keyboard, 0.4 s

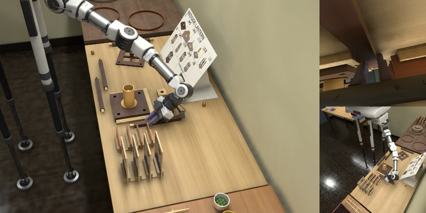R -23 1259 1183, -69 70 -18, 24 -1 -97, 19. Base. Camera 1275, 2 70 71, 100 -2 0

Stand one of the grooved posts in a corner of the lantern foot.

> d9 r55 w5 q4 l2 x7
